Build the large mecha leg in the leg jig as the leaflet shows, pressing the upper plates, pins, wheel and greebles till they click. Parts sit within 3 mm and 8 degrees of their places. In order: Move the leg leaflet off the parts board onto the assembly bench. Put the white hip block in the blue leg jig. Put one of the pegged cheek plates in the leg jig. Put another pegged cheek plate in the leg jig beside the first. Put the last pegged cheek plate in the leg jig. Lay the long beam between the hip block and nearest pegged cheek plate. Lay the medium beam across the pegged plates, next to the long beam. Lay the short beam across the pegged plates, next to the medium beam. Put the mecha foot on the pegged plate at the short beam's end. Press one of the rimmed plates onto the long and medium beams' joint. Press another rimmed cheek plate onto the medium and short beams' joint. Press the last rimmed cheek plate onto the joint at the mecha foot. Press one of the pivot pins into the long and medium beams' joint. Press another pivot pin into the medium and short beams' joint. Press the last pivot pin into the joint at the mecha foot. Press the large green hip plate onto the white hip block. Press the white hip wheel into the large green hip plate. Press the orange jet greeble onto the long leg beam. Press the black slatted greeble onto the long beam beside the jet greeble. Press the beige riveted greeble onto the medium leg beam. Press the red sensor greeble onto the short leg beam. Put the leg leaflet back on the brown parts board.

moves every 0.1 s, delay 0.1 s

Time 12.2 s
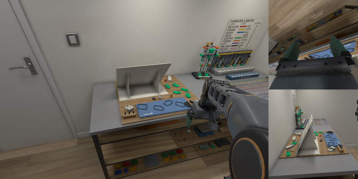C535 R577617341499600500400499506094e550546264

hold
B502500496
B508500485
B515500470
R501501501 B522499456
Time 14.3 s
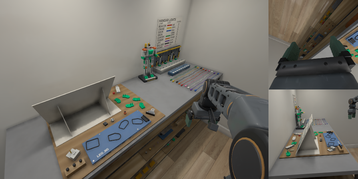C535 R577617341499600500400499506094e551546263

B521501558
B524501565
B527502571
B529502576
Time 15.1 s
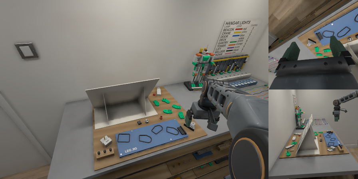C535 R576617341499600500400499506094e551546262

B528502571
B525502565
B521502557
B518501547
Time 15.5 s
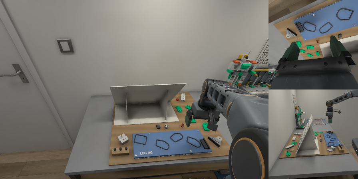C535 R576617341499600499400499506094e551546263

R501500499 B515501536
B511501527
B506501516
R501499500
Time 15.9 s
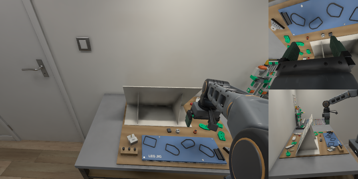C535 R576617341499600499400499506094e551546264

hold
hold
hold
R498493506501506500500 B500500500
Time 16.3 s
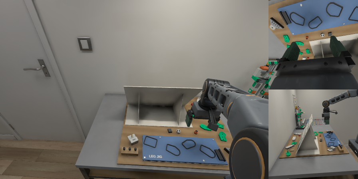C535 R577617341499600500400499506094e551546264

R496484513502514500500
R492472522503523500500
R490463529504531501500
R488459533505535502500
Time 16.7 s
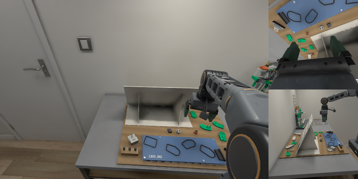C535 R575610347500600502404499526094e551547266

R488457534505537502500
R488457534505537503500
R489458534505536504500
R489460534505536504500
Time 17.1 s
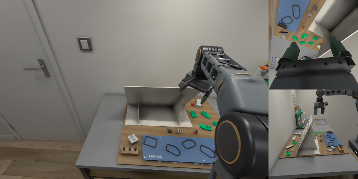C535 R569589364500599510437492577094e552549275

R488464535506536504500
R488470535506537505500
R489478535506537507500
R489493535506536507500
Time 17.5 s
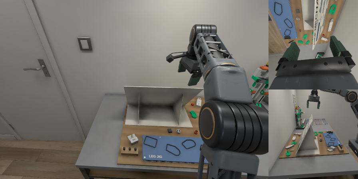C535 R563574378501598517488483598094e552554290

R488505535506536507500
R488517535506535508500
R489524535506535509500
R489527534506535510500
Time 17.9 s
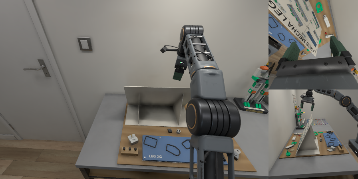C535 R558577393501597525543477588094e552563303

R489527533506534510500
R490523529505529509500
R491520525504524508500
R494516520504520506500
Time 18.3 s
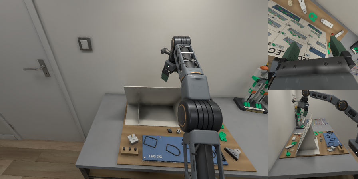C535 R553588407501595531581481556094e550571312

R496511515503515505500
R497506509502509503500
R498504505501504502500
hold
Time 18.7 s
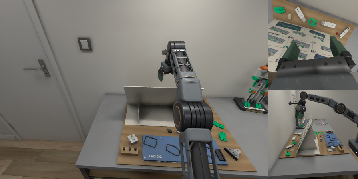C535 R551592412501594534591485539094e549577317

hold
hold
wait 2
R498494495501496498460
R496487488501490496460
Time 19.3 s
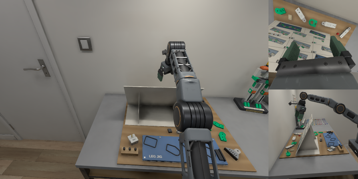C535 R551593412501594534591485538094e549578317

R492476478503481492460
R490471471504473489461
R488471465504470487500
R488479464504469486500
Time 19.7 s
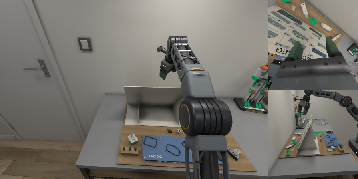C535 R548582402501592540571471564066e548564304

R487491465503470485500
R488502467503472486500
R490514473503476488500
R492520477502480489500
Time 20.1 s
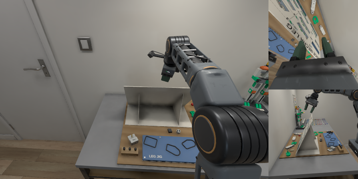C535 R542580387502589546530455584050e546551283

R494519482501485491500
R495515487501489494500
R497509491501493497500
R499504496500497499500
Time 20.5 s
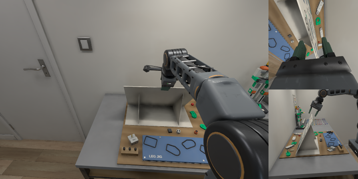C535 R540587380502587549506451587050e546548272

R500501499500499499500
R500501500
hold
hold
hold
